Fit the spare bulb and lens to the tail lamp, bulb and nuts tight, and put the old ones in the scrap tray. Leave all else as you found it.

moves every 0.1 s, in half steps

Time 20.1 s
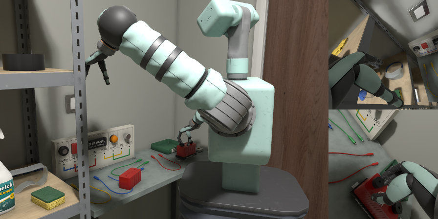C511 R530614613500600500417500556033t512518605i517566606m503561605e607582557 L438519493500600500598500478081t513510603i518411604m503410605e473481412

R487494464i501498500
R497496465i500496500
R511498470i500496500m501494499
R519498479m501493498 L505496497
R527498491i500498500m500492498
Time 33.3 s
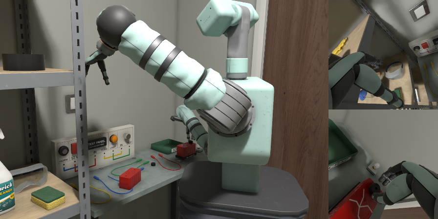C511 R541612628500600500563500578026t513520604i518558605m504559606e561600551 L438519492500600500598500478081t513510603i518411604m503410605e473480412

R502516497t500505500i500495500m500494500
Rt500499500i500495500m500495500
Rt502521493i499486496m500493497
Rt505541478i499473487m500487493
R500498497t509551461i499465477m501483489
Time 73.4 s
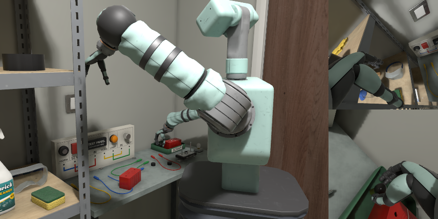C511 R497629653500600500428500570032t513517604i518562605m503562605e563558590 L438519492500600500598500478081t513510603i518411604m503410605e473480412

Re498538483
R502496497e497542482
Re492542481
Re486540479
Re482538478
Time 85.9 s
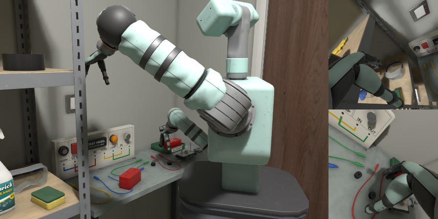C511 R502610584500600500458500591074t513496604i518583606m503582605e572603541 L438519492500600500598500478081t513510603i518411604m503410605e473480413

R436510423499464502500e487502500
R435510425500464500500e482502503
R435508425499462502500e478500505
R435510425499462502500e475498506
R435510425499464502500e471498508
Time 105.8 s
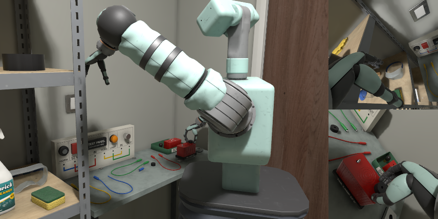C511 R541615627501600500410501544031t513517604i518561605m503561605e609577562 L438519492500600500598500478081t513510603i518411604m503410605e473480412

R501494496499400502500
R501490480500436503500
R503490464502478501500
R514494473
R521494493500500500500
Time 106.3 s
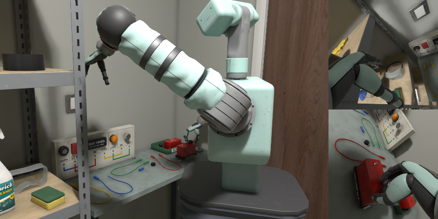C511 R542614623500600501400500507031t513517604i518561605m503561606e609572565 L438519492500600500598500478081t513510603i518411604m503410605e473480412

R513496516i500501500
R505498532
R506498538m500496499
R511500534m500494498
R518498525i499497500m500496499
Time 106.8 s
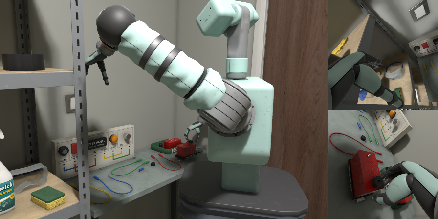C511 R544614631500600500400500507033t513517604i518566605m504560605e606571569 L438520492500600500598500478081t513510603i518411604m503410605e473480413

R524496514i499494500m500499500
R527494501i500493500m500501501
R526496490i500491499
R522498476i501491499m500501500
R515498466i501493499
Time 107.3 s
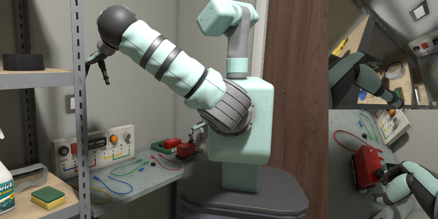C511 R550614630500600500400500508029t513517604i516557605m504561605e608570568 L438519493500600500598500478081t513510603i518411604m503410605e473480412

R504496460i502497500e516510477
R496496461i502501500e511512480
R486500466i501504501
R478502473m501505502
R476502486i500504501m501508503
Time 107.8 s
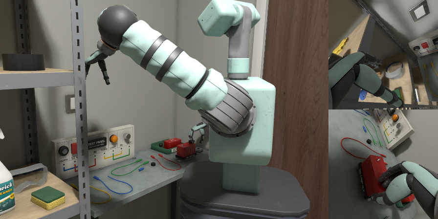C511 R548613622499600501400499508027t513518604i518560606m504555603e612572563 L439519492500600500598500478081t513510603i518411604m503410605e473480412

R476502498m501509503
R477502513m500511503
R481502523m499512503
R488502534m499512503
R498502542m498506501
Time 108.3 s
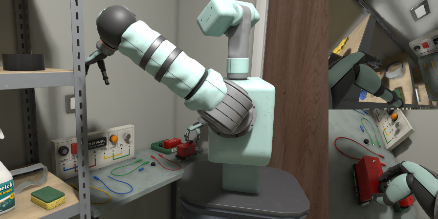C511 R543614626500600500400500507034t513518604i518561606m505568607e608572567 L438519491500600500598500478081t513510603i518411604m503410605e473480412

R507500539m498501500
R516496528i499498499m499496499
R524494514i498495499m499494499
R527494504i499494499m500494499
R526496493i499493498
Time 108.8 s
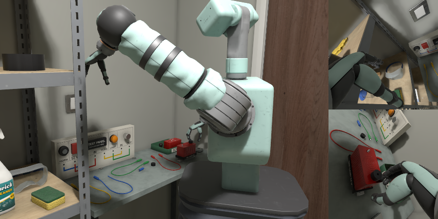C511 R547614632499600500400499507034t513517604i517565606m503562605e606571570 L438519492500600500598500478081t513510603i518411604m503410605e473480412

R523496480i500492499
R517498470i501493499
R508498461i502495500
R497496459i502499500
R490498461i501502500
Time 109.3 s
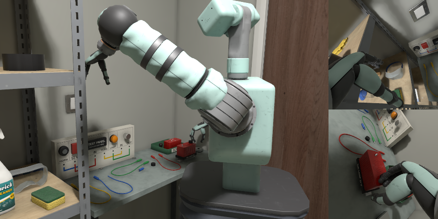C511 R550613625499600501400499508026t513517604i517557605m503556604e611571565 L439519492500600500598500478081t513510603i518411604m503410605e473480412

R481502469i501504501
R476502478i500504501m501507502
R474502494m501508503
R475502508m501509503
R481502521m500511503
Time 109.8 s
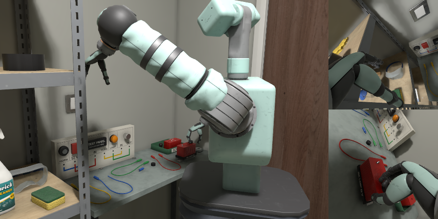C511 R545613622500600500400499507028t513518604i518561605m506556604e611572564 L439519491500600500598500478081t513510603i518411604m503410605e473480412

R486502530m500512503e473504522
R495502542m498510502e471502523
R503502541
R513498531m498498500
R522496520m499494499
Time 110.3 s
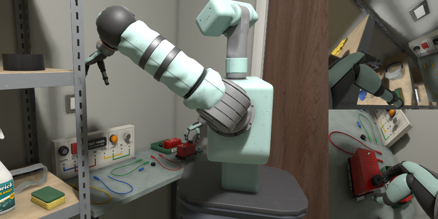C511 R544614632500600500400500507036t513518604i518565606m504567606e605572569 L438520493500600500598500478081t513510603i518411604m503410605e473480413

R526494506i499494499
R527494496i500494499m500495499
R524496483i500493499
R517496472i501494499
R509496463
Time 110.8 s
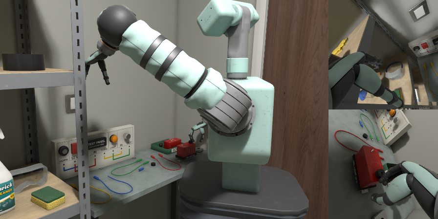C511 R550614629500600500400500508029t513517604i516557604m504561605e608571567 L438519492500600500598500478081t513510603i518411604m503410605e473480412

R501496460
R493498461i501502501
R485500465i500503501m501504501
R479502475i500503501m501507502
R473502489m501509502
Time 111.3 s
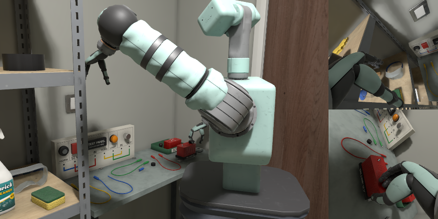C511 R548614622500600501400499508027t513518604i518560605m504555603e612572563 L439519491500600500598500478081t513510603i518411604m503410605e473480412

R475502503i500502500m500510503
R478502515i500501500m500511503
R483502528m499511503
R493500538m499509502
R502500540m498502501
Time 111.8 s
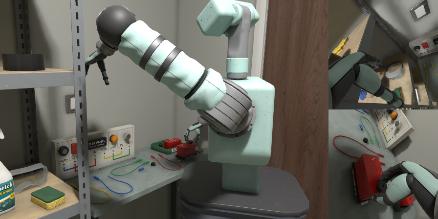C511 R543614627500600500400500507035t513518604i518563606m504568607e607572567 L438519492500600500598500478081t513510603i518411604m503410605e473480412

R508498535m498498500
R501496524m499495499
R491494511i499495499m500494498
R490494503
Ri500499500
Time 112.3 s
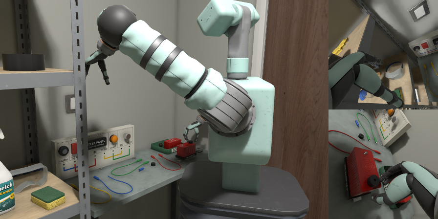C511 R542614632500600500400500507031t513517604i517560605m504562605e603571571 L438519492500600500598500478081t513510603i518411604m503410605e473480412

R498496499i500501500m500499500
hold
R501496496
R497496478e506510489
R494498459
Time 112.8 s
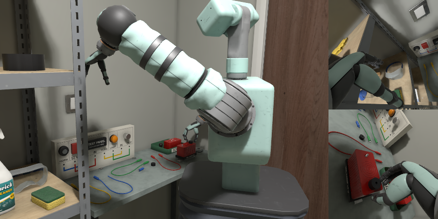C511 R541614630500600500400500507031t513517604i517561605m504561605e604572570 L438519492500600500598500478081t513510603i518411604m503410605e473480412

R495498452
R501496454
R511496473
R521496496
R516498518
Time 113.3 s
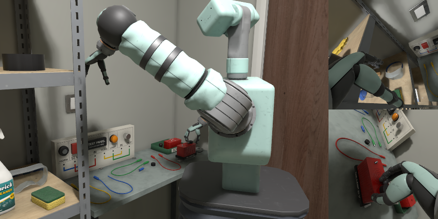C511 R543614623500600501400500507032t513517604i517561605m504564606e609573565 L438519492500600500598500478081t513510603i518411604m503410605e473480412

R508498532
R506498538m499495499
R507498536i500499500m499494499
R499498527
R490496513i500495500m500499500
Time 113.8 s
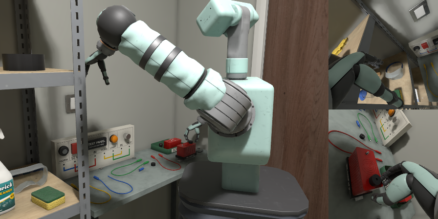C511 R543615632500600500400500507031t513518604i518562605m503560605e604571571 L438519492500600500598500478081t513510603i518411604m503410605e473480412

R486496486m500501500
R488496467i500499500
R494496472
Ri500501500
hold
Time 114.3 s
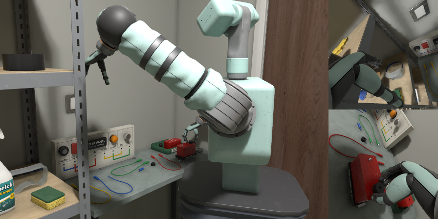C511 R541614628500600500400500507031t513518604i518561605m503561605e605572569 L438519492500600500598500478081t513510603i518411604m503410605e473480412

Rt500503500i500497500m500498500
Rt500508500i500494500m500492500
Rt500510500i500495500m500490500
Rt500505500i500495500m500495500
Rt500501500i500498500m500498500
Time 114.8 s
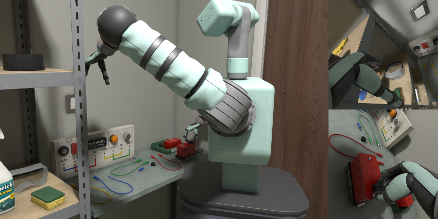C511 R541615628500600500400500507020t512522605i518556606m503554605e605572569 L438519492500600500598500478081t513510603i518411604m503410605e473480412

Rt501510497i500493498m501499499
Rt502520493i499487496m501495498
Rt503527489i499483493m501492496
R501496498500508500500
R500496497500544500500t503526489i499482493m500492496e513514477
R500496497500582500500m500492497
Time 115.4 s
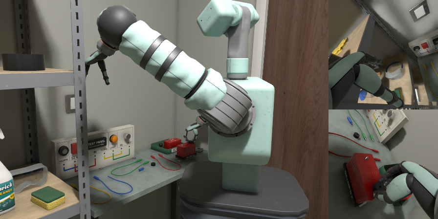C511 R541615628500600500405500530016t512524604i517555605m504552604e607573567 L438519492500600500598500478081t513510603i518411604m503410605e473480412

R500496497500600500500e517528457
R501496496502602501500
R500496497502604501500e477548468
R498496499500604500500
R498496499500604500500e426564484
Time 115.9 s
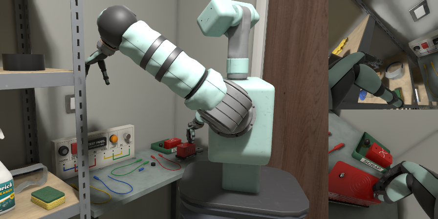C511 R541615628500600500470500595017t512524604i517554605m504552605e604584558 L438519492500600500598500478081t513510603i518411604m503410605e473480412

R498496499500598500500
R500496497501562498500
R500496497501522498500
hold
Rt506527489
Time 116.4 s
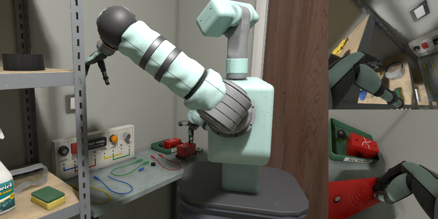C511 R541615628499600501508499600017t511524604i517554605m503553605e592592555 L438519492500600500598500478081t513510603i518411604m503410605e473480412

Rt505521493i500487496m500494498
Rt501507498i500495499m500498499
Rt499499500i500501500m500501500
Rt499499500i500501500m500501500
Rt500498500i500502500m500502500
Rt500498500i500502500m500502500
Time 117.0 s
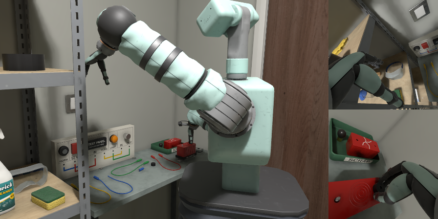C511 R540615628500600500507500600022t510521604i517557605m503555605e592592556 L438519492500600500598500478081t513510603i518411604m503410605e473480412

Rt501495500i500505500m500506500
Rt502496500
Ri501503500
Rm500502500
R501496498t501500500
hold
Rt501503500i500497500m500497500
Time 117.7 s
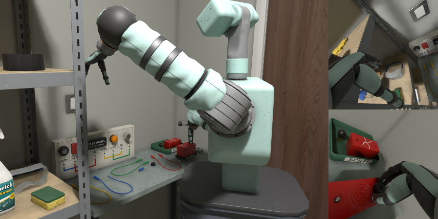C511 R540615628500600500507500600031t512517604i518561605m503561605e591592556 L438519492500600500598500478081t513510603i518411604m503410605e473480412

Rt500509500i500492500m500492500
Rt500503500i500498500m500499500
Rt501513497i500492498m500496499
Rt502523492i499486495m501494497
Rt504530487i499481493m501490496
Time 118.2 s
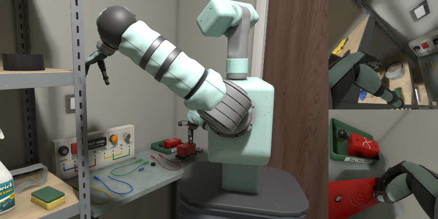C511 R540615628500600500507500600018t512524604i518555605m504555604e591592556 L438519492500600500598500478081t513510603i518411604m503410605e473480412

R501496498500506500500
R503496500500530500500t504529487i499481493m500491497
R502496501500554500500
R502496501500566500500
R503496500500570500500t505529487i500482493
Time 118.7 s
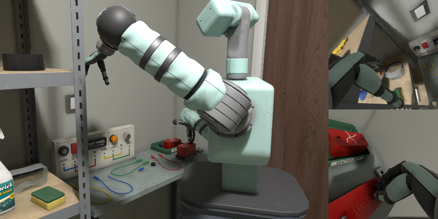C511 R540615628499600500546500589017t510524604i517553605m503554604e577597554 L438519492500600500598500478081t513510603i518411604m503410605e473480412

R504496498500570500500e396512496
R504496498501566498500t505523491i500487495m500494497
R502496497501540498500t502508498i499496499m500498499
Rt500499500i498501500m500501500
R502496497500502500500t500498500i498502500m500501500
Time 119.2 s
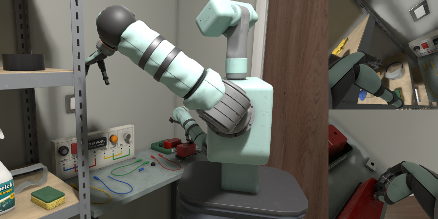C511 R540615628500600500576500566020t510522604i518555605m503555604e558599553 L438519492500600500598500478081t513510603i518411604m503410605e473480412

R502496497t501498500i499502500m500502500
Rt501498500i499502500m500502500
Rt501495500i500505500m500505500
Rt501496500i500505500
Rt502497500
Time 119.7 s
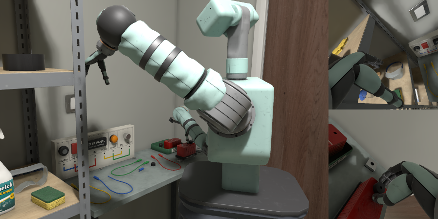C511 R540615628500600500576500565030t511518604i517560605m503560604e558599553 L438519492500600500598500478081t513510603i518411604m503410605e473480412

hold
R501496498500492500500m500501500
R501496498500456500500m500500501e569498504
R501496498500418500500
R504496495500400500500
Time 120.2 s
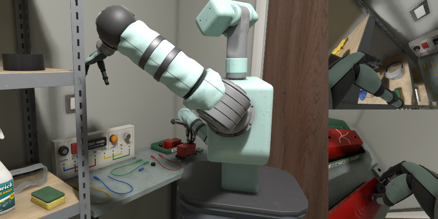C511 R540615628501600500543500590031t512517604i517561605m503561605e572598554 L438519492500600500598500478081t513510603i518411604m503410605e473480412

R504496495499404502500e647454515
R502496494500438503500
R501496496500476503500
hold
Rt500502500i500498500m500497500
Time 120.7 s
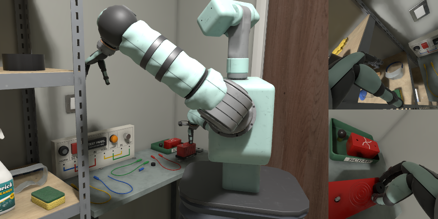C511 R540615628500600500507500600031t512517604i517561605m503561605e592592556 L438519492500600500598500478081t513510603i518411604m503410605e473480412

Rt500508500i500492500m500495500
Rt500511501i500490501m500495500
Ri500496500m500495500
Rt500498500i500497500m500495500
Rt500507498i500493498m500498499
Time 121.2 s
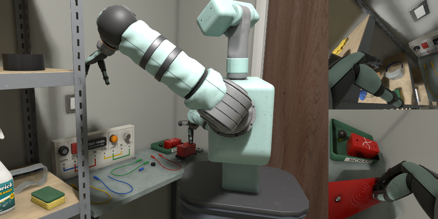C511 R540614628500600500507500600020t513522605i518555606m503554606e592592556 L438519492500600500598500478081t513510603i518411604m503410605e473480412

Rt502519493i500485495m501495497
Rt503529488i499480492m501492496
R502496497500506500500t503531487i499480492
R501496498500530500500
R501496498500554500500t503529488m500492497
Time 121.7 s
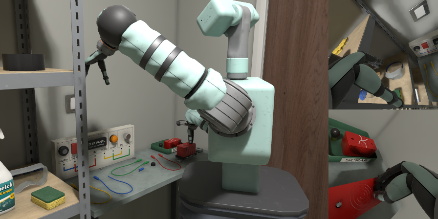C511 R540615628499600500522500597016t511524604i520552605m504554605e588593556 L438519492500600500598500478081t513510603i518411604m503410605e473480412

R501496498500566500500
R503496500501570498500t507532485i496480491m500490496
R503496500501570498500
R502496497500564500500t511532485i496482492e405504501
R502496497500538500500
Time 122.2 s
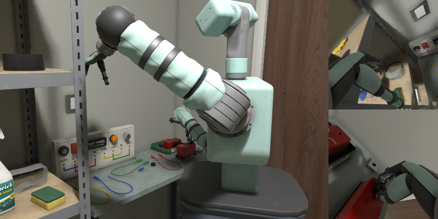C511 R540615628499600500574500567013t506526604i523549605m503555605e562599553 L438519492500600500598500478081t513510603i518411604m503410605e473480412

hold
R504496498500502500500t514531485i493482491m501489495
R503496500
Rt512524491i493485494m501492497
Rt504508498i497496498m500497499
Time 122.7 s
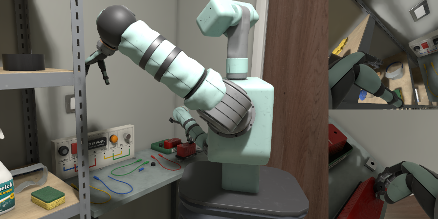C511 R540615628500600500576500565014t507526604i523550605m503554605e559599553 L438519492500600500598500478081t513510603i518411604m503410605e473480412

Rt499500500i500501500m499501500
Rt500499500m499501500
Rt500499500i501501500m500502500
Rt501499500i501502500m500503500
Rt503495500i500508500m500506500
Rt506493500i497510500m500506500
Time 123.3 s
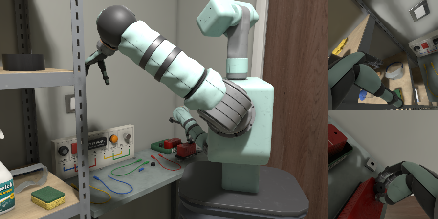C511 R540615628500600500575500566021t506522604i525553605m503558605e559599553 L438519492500600500598500478081t513510603i518411604m503410605e473480412

Rt506494500m501503500
Rt504498500i496504500
R502496497500494500500i496501500
R501496498501458498500
R501496498501418498500e627488507
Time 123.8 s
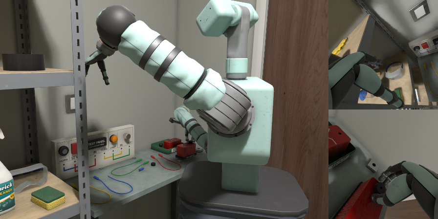C511 R540615628500600500566500575031t512517604i519561605m504561605e565599553 L438519492500600500598500478081t513510603i518411604m503410605e473480412

R502496497500398500500i499500500
R502496494499402502500
R502496494499438502500
hold
R497496498
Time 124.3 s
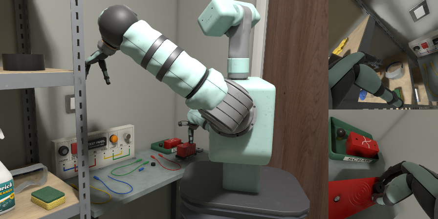C511 R541615628501600500508500600031t512517604i518561605m504561605e592592556 L439519492500600500598500478081t513510603i518411604m503410605e473480412

Rt501502500i500499500m500498500
Rt501508500i500493500m500492500
Rt501504500i500496500m500496500
Rt501508498i499496499m500498499
Rt501518495i499490497m500496498
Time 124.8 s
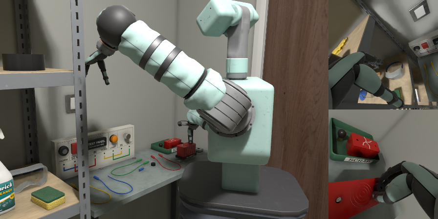C511 R540615628500600500508500600021t513522604i518556605m504557605e592592556 L438519492500600500598500478081t513510603i518411604m503410605e473480412

Rt502521493i499488496m500494498
R501496498500504500500t501516495i500491498m500496499
R503496500500528500500t501518494i500489497m500495499e469512501
R503496500502554501500t501519493i500488496m500495498
R502496501500566500500t502523491i499487495m500494497
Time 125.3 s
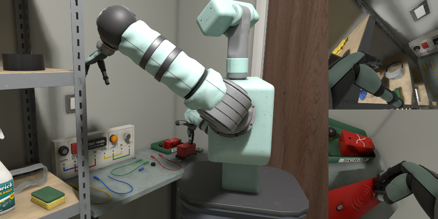C511 R540615628500600500528500596017t512524604i518554604m503555604e585595555 L438519492500600500598500478081t513510603i518411604m503410605e473480412

R503496500500570500500t503520493i499490497m500495498
R503496500500570500500t506523491i498489496m500494498
R504496498501564498500t508526489i498487495m500493497e403506499
R502496497501540498500t509527488i498486495m501492497
R504496495t510527488
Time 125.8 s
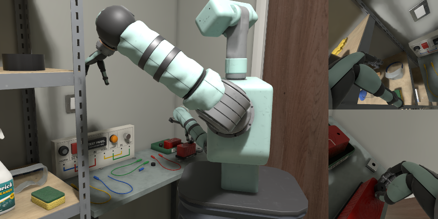C511 R540615628500600500575500566016t508525603i518553604m503556604e560599553 L438520492500600500598500478081t513510603i518411604m503410605e473480412

hold
R505496497i499485494m500491497
Rt508520492i499489496m500493498
Rt503507498i500496499m500498499
Rt500499500i500501500m500501500
